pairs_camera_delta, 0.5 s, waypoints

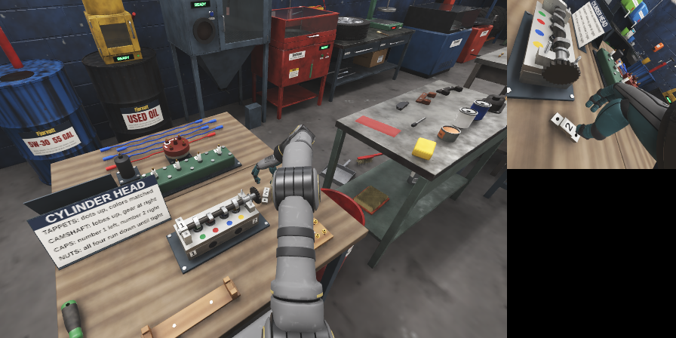R 42 42 881, 0 76 65, -98 -12 14, 34, tips 13 16 104, 20 63 105, 5 63 105. Base. Camera 696, 0 -76 -65

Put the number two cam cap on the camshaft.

position x=+4 y=+48 z=+44 rotation rx=+0.1 ry=-0.5 rz=-0.5 grip=+1 thumb thumb_x=+0 thumb_y=+0 thumb_z=+0 index index_x=+0 index_y=+0 index_z=+0 middle middle_x=+0 middle_y=+0 middle_z=+0 | base forward=+0 left=+0 turn_left=+0.0
